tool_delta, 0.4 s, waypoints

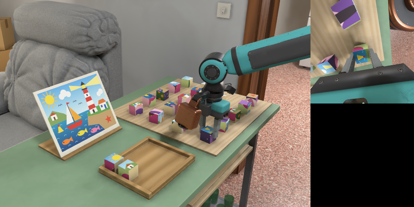R 184 537 944, 0 100 0, 74 0 -67, 41. Camera 577, 0 42 91, 100 -1 0

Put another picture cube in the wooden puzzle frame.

R500499495500500500492
